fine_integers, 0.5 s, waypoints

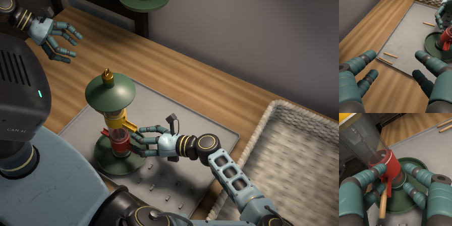R 367 1 91, -17 93 -34, 90 0 -44, 25, tips 18 -21 131, 19 21 131, -19 21 131, -19 -25 132. L 461 317 214, 36 -70 -62, -89 -45 0, 60, tips 19 38 131, 19 -38 131, -19 -38 131, -19 38 131. Base. Camera -49 -355 970, 50 31 -81, 54 -84 1
36667,110,9070,-15816,-11572,-6029,2531,1840,-2094,13100,1857,2056,13096,-1857,2086,13099,-1857,-2534,13157,46121,31657,21449,21115,-12961,10249,5960,1856,3800,13119,1857,-3780,13085,-1857,-3826,13121,-1857,3761,13091,0,0,0

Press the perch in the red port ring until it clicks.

37675,-4569,11547,-19254,-12027,-6226,2544,1839,-2154,13119,1857,2067,13091,-1857,2138,13116,-1857,-1896,13045,46188,31644,21451,21117,-12952,10232,5997,1856,3750,13111,1857,-3763,13087,-1857,-3849,13081,-1857,3831,13172,3,0,-1
